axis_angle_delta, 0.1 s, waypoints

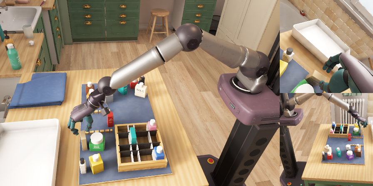R 791 43 113, 2 0 -100, 99 13 2, 29, tips 15 25 124, 24 69 125, 7 69 125, -10 40 66, -22 39 59. Base. Camera 707 745 872, -17 -76 -63, -98 17 6

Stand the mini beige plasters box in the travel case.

position: 0.0 0.0 -2.2; gripper: 2.9; thumb: 0.0 0.1 0.0; index: 0.0 0.0 0.0; middle: 0.0 0.1 0.0; ring: 0.0 0.0 0.0; little: 0.0 0.0 0.0
base: 0.1 0.0 0.0
